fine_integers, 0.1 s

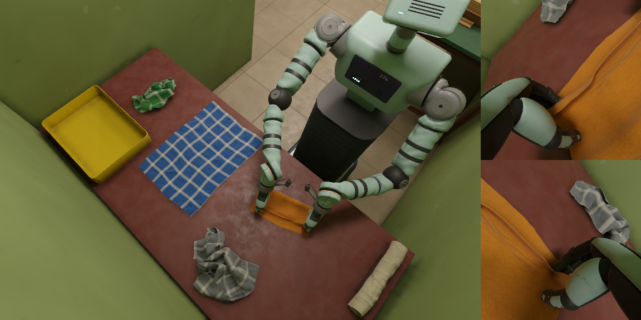R 629 -22 23, -12 -4 -99, 94 31 -12, 28, tips 13 19 104, 18 60 106, 3 59 106. L 555 161 22, -12 -3 -99, -95 -30 13, 28, tips 13 -19 105, 18 -60 105, 3 -60 105. Base. Camera 927 111 1178, -30 -27 -91, -68 73 1
62944,-2247,2342,-18031,-24792,1531,2777,1250,1929,10438,1759,5989,10553,341,5943,10560,55528,16114,2236,24541,-17952,-1190,2849,1304,-1866,10452,1783,-5957,10539,330,-5993,10504,0,0,0

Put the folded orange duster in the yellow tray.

63849,-1898,2478,-18336,-24987,821,2750,1283,1932,10436,1763,5981,10555,340,5926,10557,56564,16306,2402,24912,-18221,-590,2814,1291,-1797,10439,1774,-5945,10525,328,-5973,10497,12,-3,-1
